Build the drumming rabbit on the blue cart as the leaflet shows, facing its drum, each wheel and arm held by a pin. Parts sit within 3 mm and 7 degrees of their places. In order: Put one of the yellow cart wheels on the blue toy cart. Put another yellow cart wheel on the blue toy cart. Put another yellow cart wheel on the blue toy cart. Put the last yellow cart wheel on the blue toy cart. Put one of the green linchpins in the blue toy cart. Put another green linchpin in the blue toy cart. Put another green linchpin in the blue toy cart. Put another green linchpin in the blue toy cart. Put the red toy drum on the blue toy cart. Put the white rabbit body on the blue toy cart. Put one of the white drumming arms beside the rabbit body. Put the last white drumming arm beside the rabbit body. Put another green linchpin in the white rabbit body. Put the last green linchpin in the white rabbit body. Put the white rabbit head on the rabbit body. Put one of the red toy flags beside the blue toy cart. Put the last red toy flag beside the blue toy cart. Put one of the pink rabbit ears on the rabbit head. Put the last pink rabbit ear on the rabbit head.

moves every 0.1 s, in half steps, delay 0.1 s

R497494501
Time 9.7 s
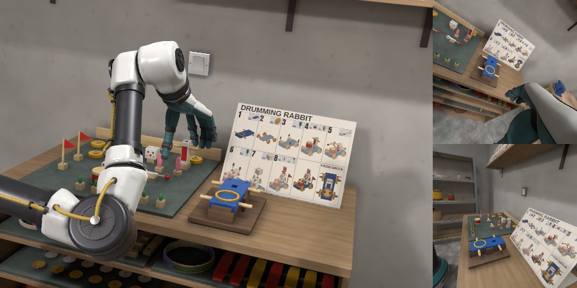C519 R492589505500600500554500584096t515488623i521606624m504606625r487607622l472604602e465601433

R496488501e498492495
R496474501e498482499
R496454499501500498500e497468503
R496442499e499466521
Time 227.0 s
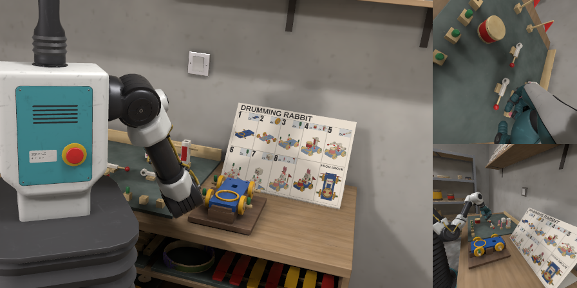C519 R469645632552584514427536558008t518530606i518563607m506543574r490540566l478539559e491640557

R442496496484468522500
R443496492484468522500
R445496487486468522500
R445496481486468522500
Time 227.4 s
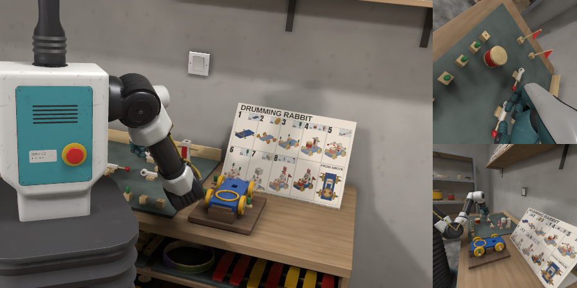C519 R458645631536592514412529537008t518530606i518563607m506543574r490540566l478539559e493637561

R451496472486468522500
R451496464486466522500
R457498453486466521500
R461498448486468521500
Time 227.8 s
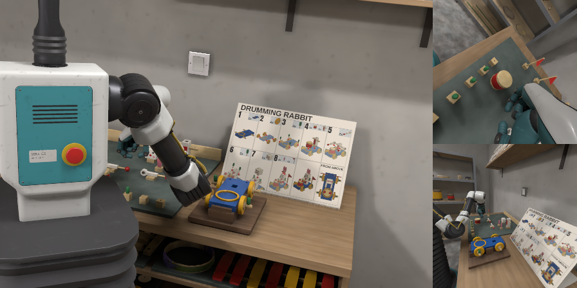C519 R448645624520597511403519513008t518530606i518563607m506543574r490540566l478539559e497634562

R466498439486466521500
R469498434486466521500
R473500427486466521500
R476500425486468521500
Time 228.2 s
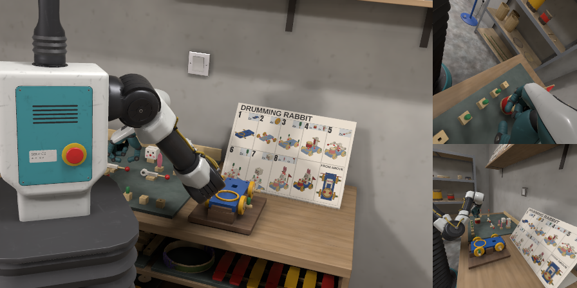C519 R442645612505600505401506489008t518530606i518563607m506543574r490540566l478539559e507630559

R481500434488472517500
R485498446491478514500
R490498469495488509500
hold
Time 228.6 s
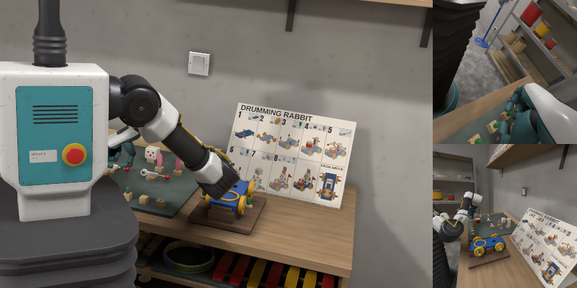C519 R439645601496600499404496474008t518530606i518563607m506543574r490540566l478539559e514625557

hold
hold
Rt500499501i500502503
Rt500493509i498510511
Rt501479517i497525517
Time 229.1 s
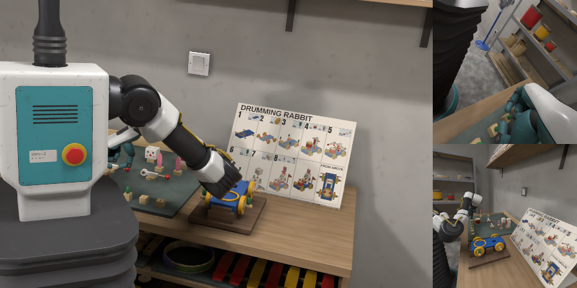C519 R439645601495600499404495474011t518528609i517567612m506543574r490540566l478539559e515625557

Rt500466516i498533513
Rt499468508i500527505
Rt498479500
Rt497490498i500508499
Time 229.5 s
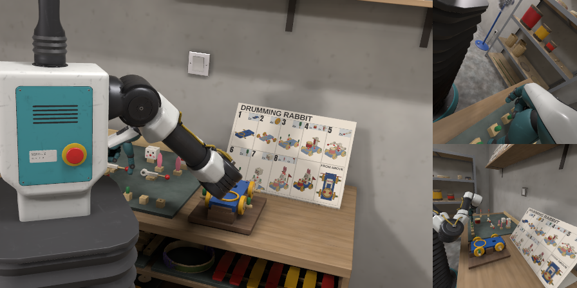C519 R439645601495600499404495474062t517494625i515600625m506543574r490540566l478539559e515625557

hold
hold
B501501498
B505507491
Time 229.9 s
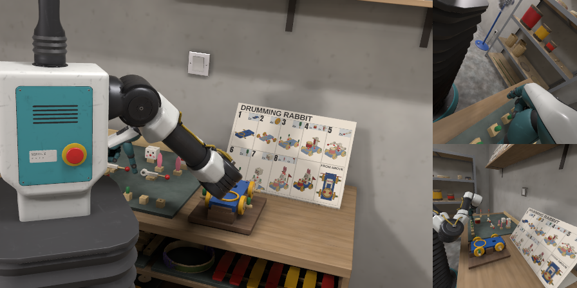C519 R439645601495600499404495474071t515488623i515606624m506543574r490540566l478539559e515625557

B511516479
B519526467
B526535456
B531542446
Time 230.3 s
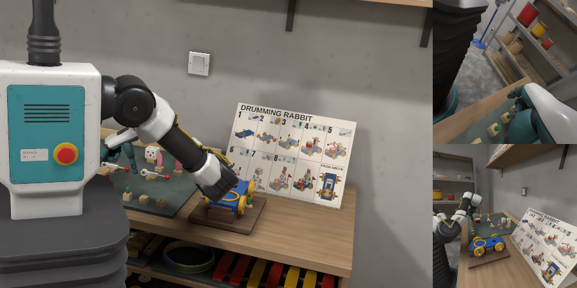C519 R437645601495600500402495481071t515488623i515606624m506543574r490540566l478539559e506626551

B536548438
B540551433
B542554429
B541553429
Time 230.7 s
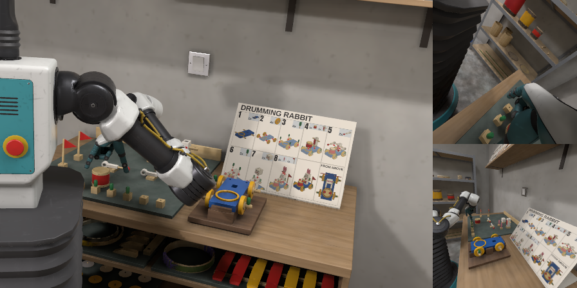C519 R430645604495600501400495499071t515488623i515606624m506543574r490540566l478539559e490625542

B541552431
B539549435
B535545441
B529538450
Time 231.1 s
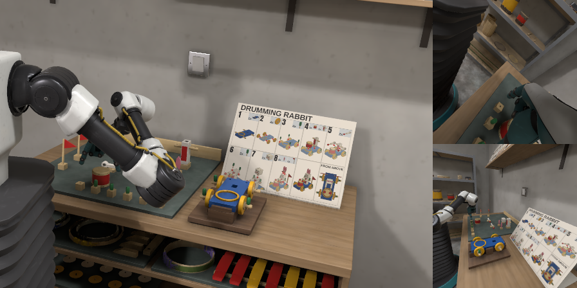C519 R424645609495600501402495519071t515488623i515606624m506543574r490540566l478539559e472624535

B522530460
B515521471
B508512484
hold
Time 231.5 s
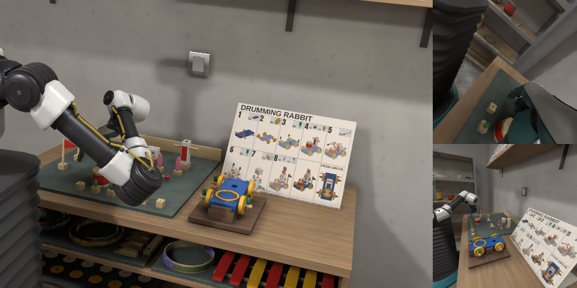C519 R422645612495600502404495529071t515488623i515606624m506543574r490540566l478539559e464624533

hold
hold
hold
hold
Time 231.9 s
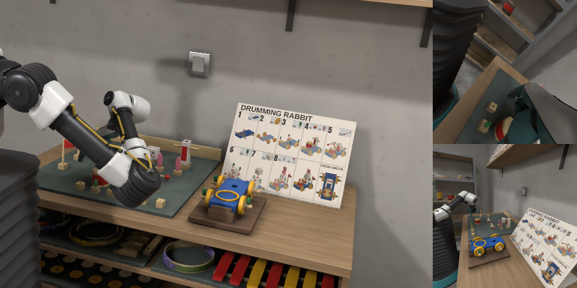C519 R423645611495600502405495529071t515488623i515606624m506543574r490540566l478539559e463625533

hold
hold
hold
hold
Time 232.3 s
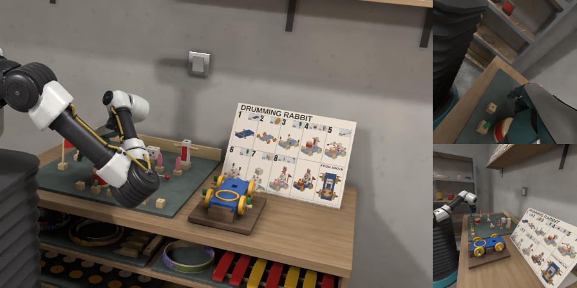C519 R422645612495600502404495529071t515488623i515606624m506543574r490540566l478539559e463625534

hold
hold
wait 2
R496518501t500509501i500485502
R498538499500498500500t500511501i500482502
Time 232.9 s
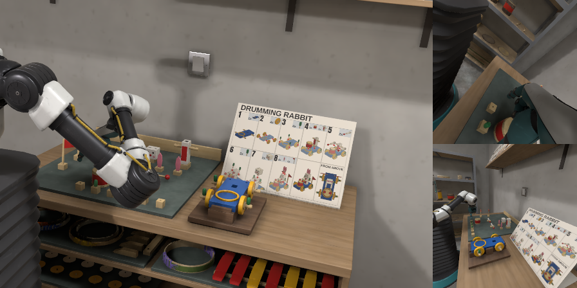C519 R422645611495600502404495529071t515488623i515605624m506543574r490540566l478539559e462626533

R498550499t500515501i500485501
R498542499500498500500t500512500i500489500
R496526499t500513500i500489500
Rt500513500i500489500
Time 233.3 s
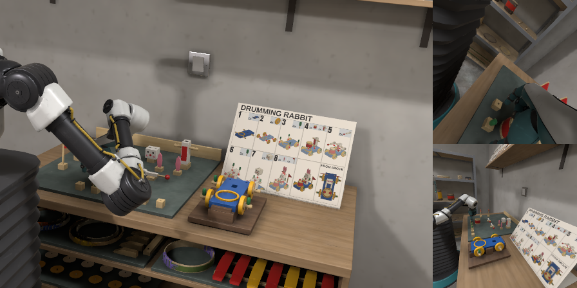C519 R422654611495600501404495528044t515505624i515585626m506543574r490540566l478539559e456631532

Rt500512500i500488500
Rt500510500i500488500
R497498501t500509500i500489500
Rt500509500i500494500
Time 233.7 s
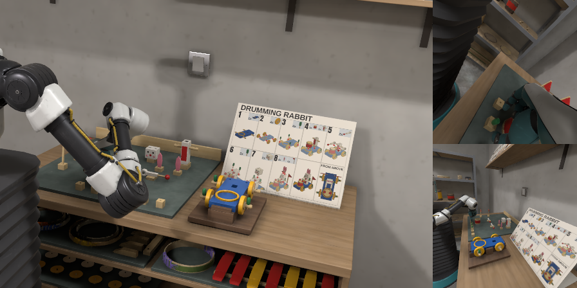C519 R422655611495600502404495528022t515519624i515570626m506543574r490540566l478539559e456632532

Rt501500500
Rt501508498i501489497m500500499r500500499
Rt500504500i500499500m500501500r500501500
Rt500507499i501494499m500500499r500500499
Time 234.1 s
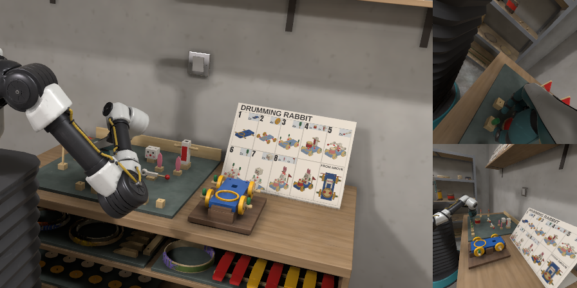C519 R422655611495600502404495528011t515526624i516561624m506543574r490540566l478539559e456632532

Rt501513497i502490497m500500497r500500497l501500498
Rt500500501i500503500m500500501r500500501l501500501
Ri499507501m500500501r500500501
hold
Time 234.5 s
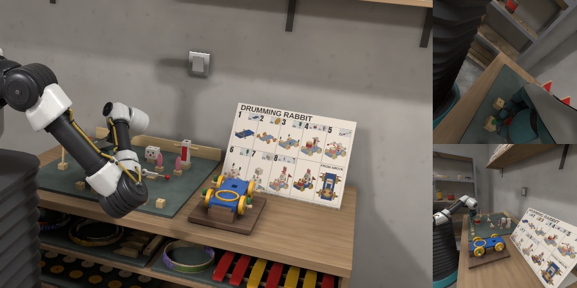C519 R422655611495600502404495528003t516533623i517558624m507543573r490540565l479539559e456632532

hold
Rt500499500
hold
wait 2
R498510499
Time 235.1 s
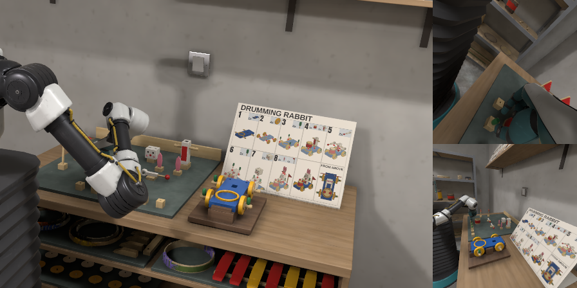C519 R422655611495600502404495528010t515529625i516564625m507544574r490540566l479539560e456632532

R498520499
R498528499
R496524501
R497514501
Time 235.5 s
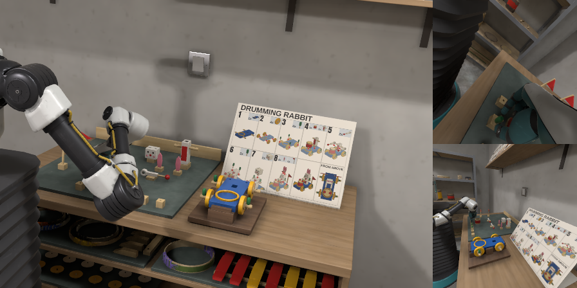C519 R422660611495600501404495528010t515529625i516564625m507544574r490540566l479539560e452635531

R497504501
hold
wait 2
Rt500506500i500497501
hold
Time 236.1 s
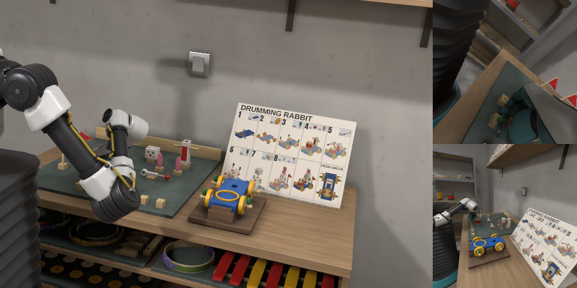C519 R422661611495600502404495528009t515529625i516564625m507544574r490540566l479539560e452635531

R497498501t500506500i500496500
Rt500506500i501493500
Rt500505500i501493500
Rt499501500i500496500
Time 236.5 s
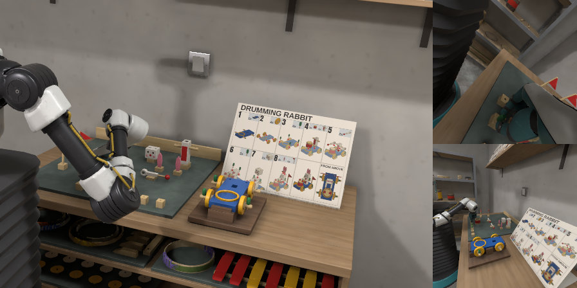C519 R422661611495600502404495528001t515535625i516559627m507543574r490540566l479539560e451635531

Rt500503498i500497498m500500499r500500499l500500499
Ri500498498l500500498
Rm500500498r500500498
hold
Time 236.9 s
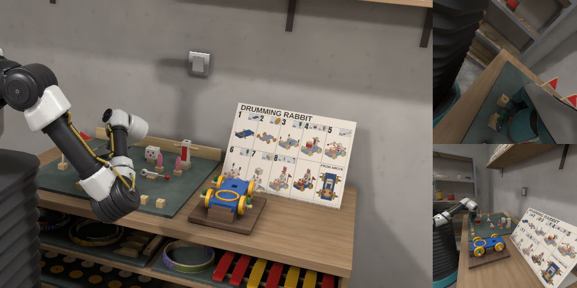C519 R422661611495600502404495528001t515535624i516559625m507544573r490540565l479539558e451635531

hold
hold
hold
R496482501
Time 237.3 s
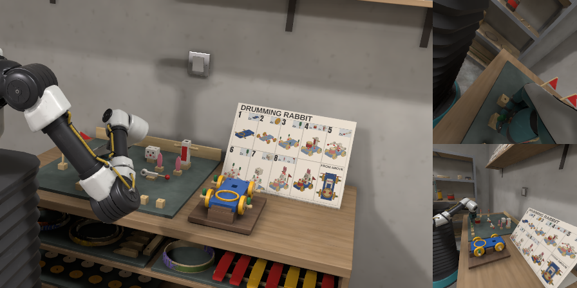C519 R422661611495600502404495528001t515535624i516559625m507544572r490540564l479539558e451635531

R496468501
R496456501
R496456501
R496458501
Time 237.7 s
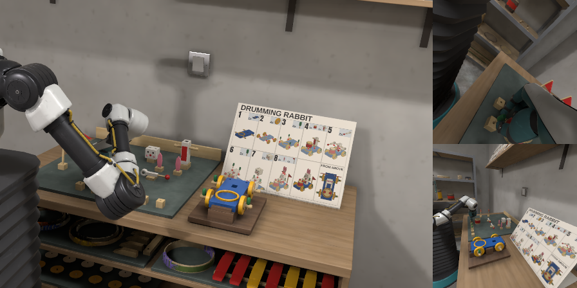C519 R421654611495600502404495528001t515535624i516559625m507544572r490540564l479539558e456632532

R497464501
R496476501
hold
hold
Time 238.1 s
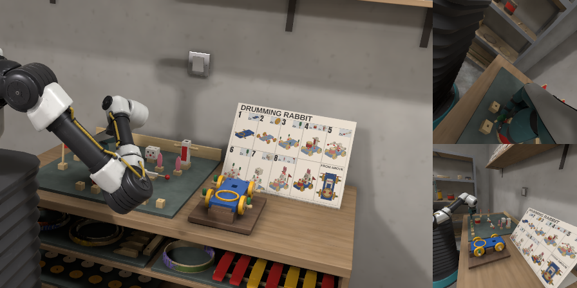C519 R421649612495600502404495528001t515535624i516559625m507544572r490540564l479539558e458629534

hold
R524494515499510497500
R552490531497520497500
R581488546497530497500
R593488550497534497500
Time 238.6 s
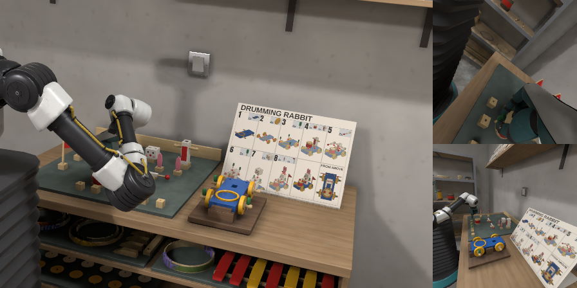C519 R428648615496600500407496536001t515535624i516559625m507544572r490540564l479539558e463624535

R601486551498536495500
R601484549498536495500
R603484543498536495500
R605484538498536495500
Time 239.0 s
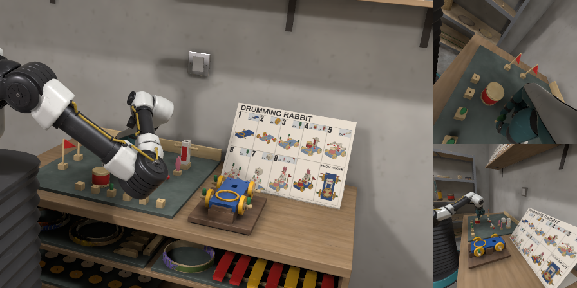C519 R448646625498600499418499558001t515535624i516559625m507544572r490540564l479539558e468617538

R610484531499538496500
R610484526499538496500
R610484518499538496500
R610484514501536496500
